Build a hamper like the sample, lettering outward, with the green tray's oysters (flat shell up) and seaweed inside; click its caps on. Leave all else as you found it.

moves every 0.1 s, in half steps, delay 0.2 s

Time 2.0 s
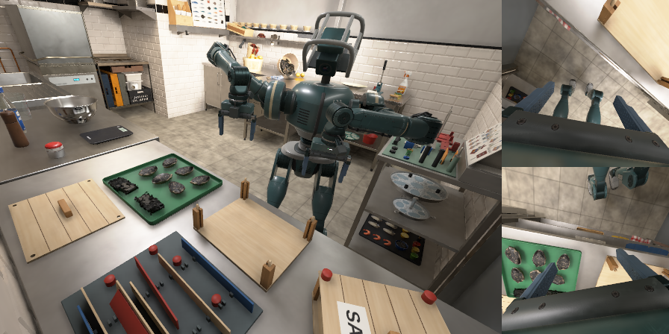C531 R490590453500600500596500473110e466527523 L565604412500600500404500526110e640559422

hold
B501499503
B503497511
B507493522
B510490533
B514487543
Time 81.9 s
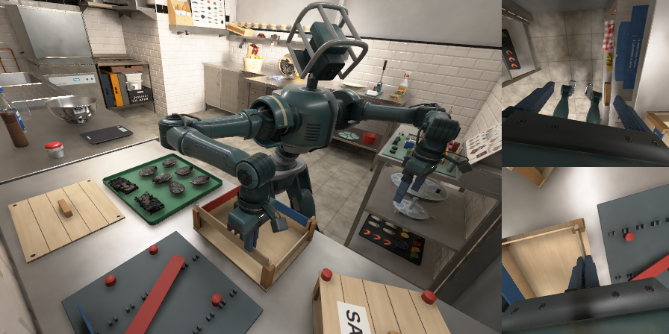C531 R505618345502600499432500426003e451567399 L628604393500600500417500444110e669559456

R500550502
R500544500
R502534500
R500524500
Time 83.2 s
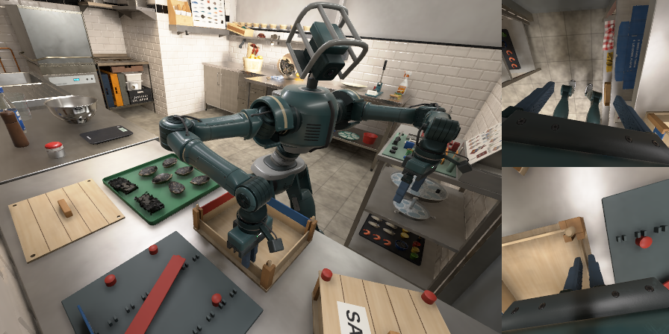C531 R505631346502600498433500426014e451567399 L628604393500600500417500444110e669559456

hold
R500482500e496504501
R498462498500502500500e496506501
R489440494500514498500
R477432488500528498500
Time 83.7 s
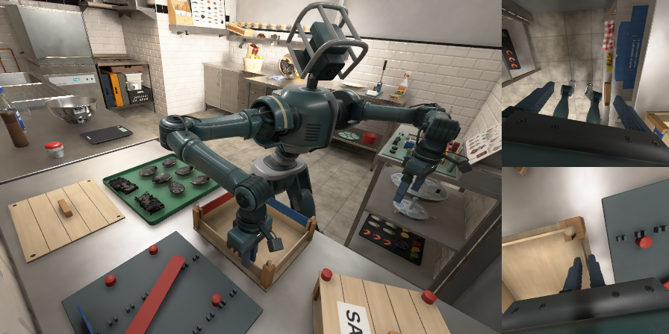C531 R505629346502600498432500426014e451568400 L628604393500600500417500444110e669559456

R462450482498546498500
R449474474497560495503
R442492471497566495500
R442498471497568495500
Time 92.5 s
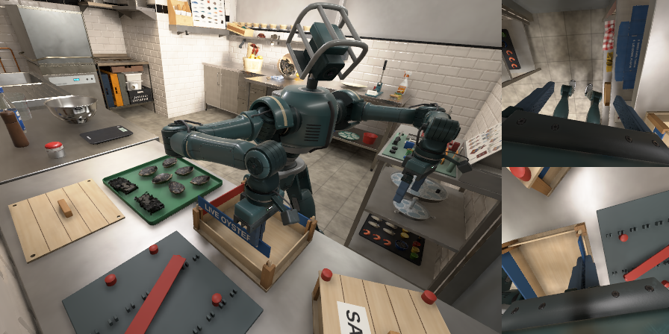C531 R508609343500600500432500426003e455570394 L628604393500600500417500444110e669559456

R500518500
R498520500
R500520500
R500518500
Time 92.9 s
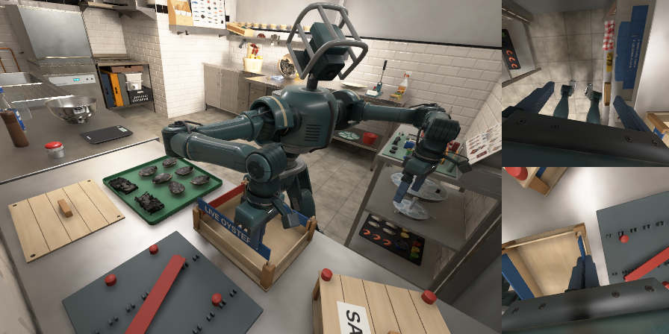C531 R508611343499600500432500426003e455570394 L628604393500600500417500444110e669559456

R500512500
R500508500500498500500
R500504500500496500500
hold
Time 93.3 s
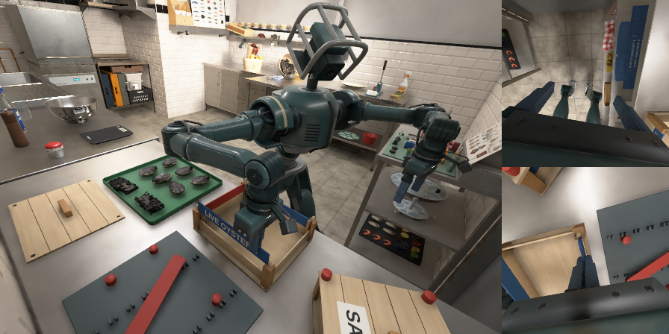C531 R508614343499600500432500426003e455570394 L628604393500600500417500444110e669559456

R500502498
R500502500500502500500
R500502500500504500500
R500502500
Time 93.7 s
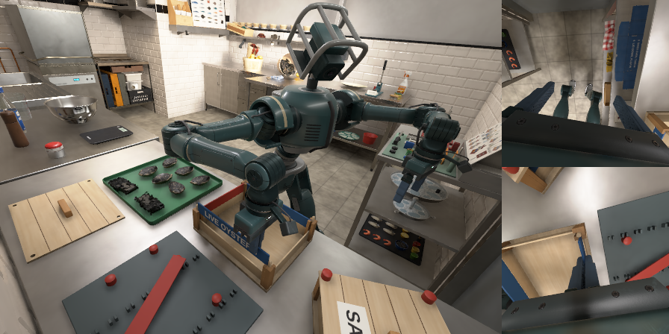C531 R508615343499600501433500426003e455570394 L628604393500600500417500444110e669559456

R500502500
R500504500
R500506500500500500500
hold
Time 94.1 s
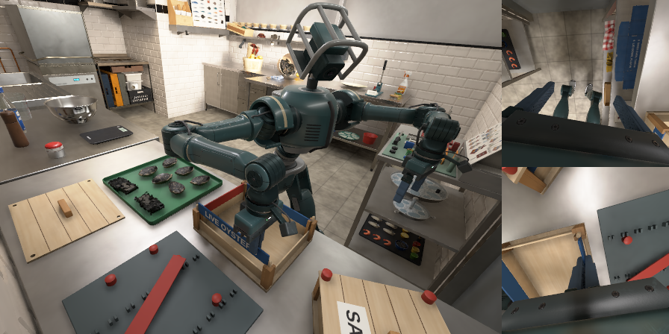C531 R508616343499600501432500427003e455570394 L628604393500600500417500444110e669559456

hold
R500500500
hold
R500502500
R500510500
R500520500
R500526500
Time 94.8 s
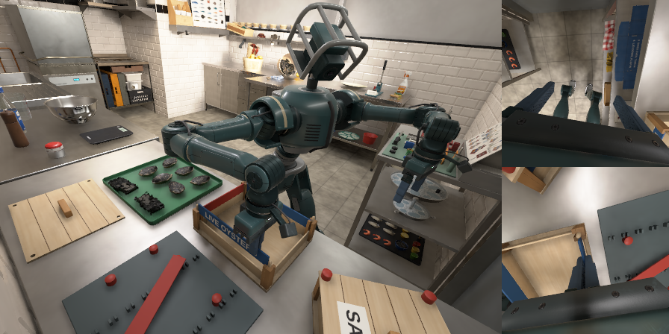C531 R508616343499600501432500427003e455570394 L628604393500600500417500444110e669559456

R500528500
R500522500
R500514500
R500508500
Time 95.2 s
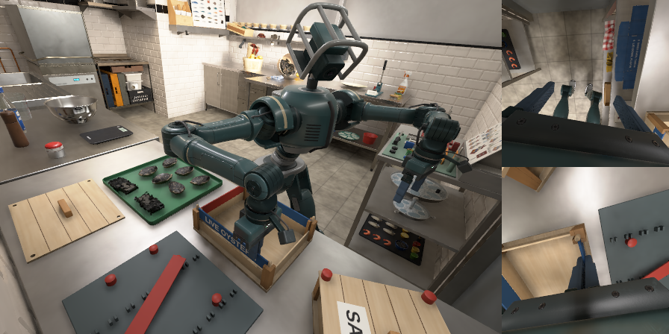C531 R508622343499600501432500426003e455570395 L628604393500600500417500444110e669559456

hold
hold
R500500500498500498500
hold
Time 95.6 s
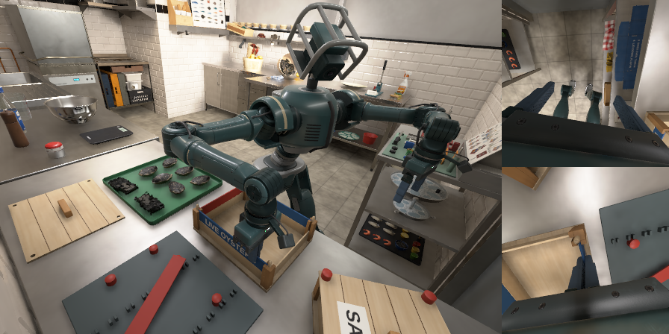C531 R508623343498600501432500426003e455570394 L628604393500600500417500444110e669559456

hold
R500502500498500498511
hold
hold
R500500500500500500500
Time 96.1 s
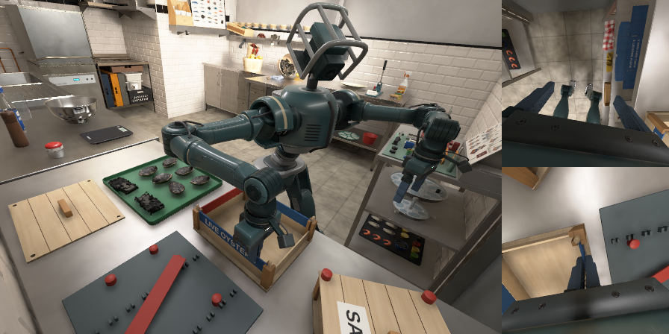C531 R508623343499600501432500426013e454570395 L628604393500600500417500444110e669559456

hold
hold
R500480500
R496464497500502500504
R481460495500512502500
